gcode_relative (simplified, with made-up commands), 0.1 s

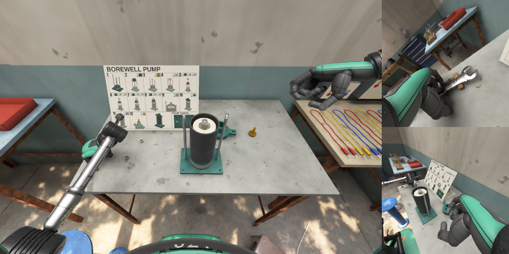R 404 -289 312, -31 45 -84, 82 57 1, 11, tips 18 28 106, 18 65 108, 7 43 74, -10 40 66, -22 40 59. L 436 392 0, -1 15 -99, 2 -99 -15, 17, tips 17 -24 107, 17 -69 108, 6 -43 74, -10 -40 66, -21 -39 60. Base. Head 0 45. Camera 99 0 556, 68 0 -74, 0 -100 0

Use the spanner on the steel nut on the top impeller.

T1 G91 G1 X0.0 Y0.0 Z0.0 A0.0 B0.0 C0.0 S10.7
T2 G91 G1 X0.1 Y-0.3 Z0.7 A-1.0 B0.0 C0.0 S16.9
